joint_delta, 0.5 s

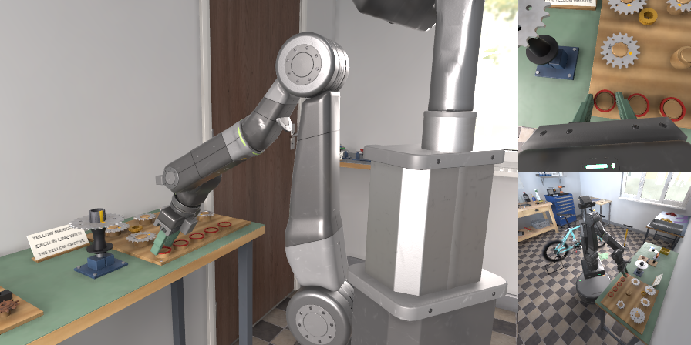R joints -40 12 107 6 30 -10, 435 244 25, 37 37 -85, 71 -70 0, 41. Torso joints 255. Base. Camera -481 353 381, 91 -37 -19, -37 -93 0

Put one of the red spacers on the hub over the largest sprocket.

R471454431461597560491 B500500500
